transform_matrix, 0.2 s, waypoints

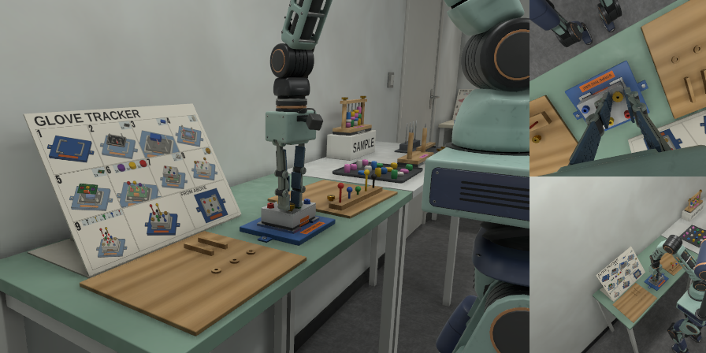R 399 28 901, -2 1 -100, 20 98 1, 27. Base. Camera -53 812 1147, 54 -82 -22, -83 -55 1
matrix: -0.980 0.196 -0.015 0.399 0.196 0.981 0.011 0.028 0.017 0.008 -1.000 0.901; gripper: 0.027
base: 0.000 0.000 0.000

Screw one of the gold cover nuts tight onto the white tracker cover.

matrix: -1.000 0.022 -0.017 0.399 0.021 1.000 0.008 0.029 0.017 0.008 -1.000 0.901
